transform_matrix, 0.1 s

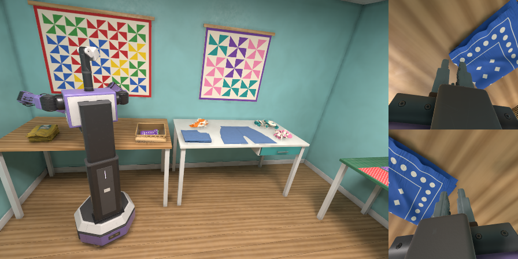R 534 -53 71, -5 2 -100, 95 32 -4, 18. L 383 35 69, 9 -23 -97, 26 -93 25, 17. Base. Camera -1505 260 881, 70 -59 -39, -61 -79 9
right matrix: -0.316 0.947 -0.049 0.534 0.948 0.317 0.025 -0.053 0.039 -0.039 -0.998 0.071; gripper: 0.018
left matrix: 0.962 0.257 0.093 0.383 0.272 -0.934 -0.231 0.035 0.028 0.247 -0.969 0.069; gripper: 0.017
base: 0.000 0.000 0.000

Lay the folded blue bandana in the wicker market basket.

right matrix: -0.316 0.947 -0.051 0.533 0.948 0.317 0.026 -0.054 0.041 -0.040 -0.998 0.072
left matrix: 0.961 0.260 0.097 0.384 0.276 -0.934 -0.228 0.035 0.031 0.245 -0.969 0.069
